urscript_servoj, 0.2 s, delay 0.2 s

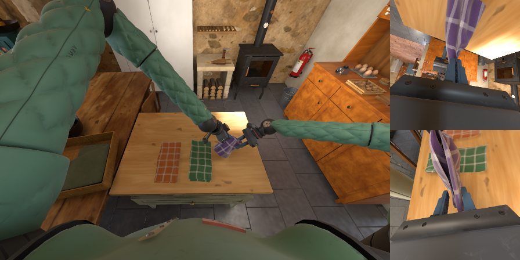R joints 72 65 -108 109 127 -41 -88, 596 -261 912, -13 73 -67, 99 17 0, 30. L joints 108 5 -138 117 4 -20 -75, 588 -196 1006, 17 -65 -74, 97 25 0, 3. Torso joints 854. Base. Head 0 50. Camera 142 -6 1608, 64 0 -77, 0 -100 0
servoj([1.2613, 1.1379, -1.8877, 1.9060, 2.2162, -0.7192, -1.5329]) # right
rq_move(186) # right
servoj([1.8850, 0.0912, -2.4122, 2.0442, 0.0671, -0.3559, -1.3104]) # left
rq_move(248) # left
set_torso([0.854])
set_base([0.000, 0.000, 0.0000])
set_head([-0.0015, 0.8715])

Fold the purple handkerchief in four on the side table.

servoj([1.2636, 1.1377, -1.9049, 1.9153, 2.2159, -0.6990, -1.5399]) # right
rq_move(196) # right
servoj([1.8837, 0.0914, -2.4123, 2.0435, 0.0662, -0.3557, -1.3109]) # left
rq_move(243) # left
set_base([0.000, 0.000, -0.0001])
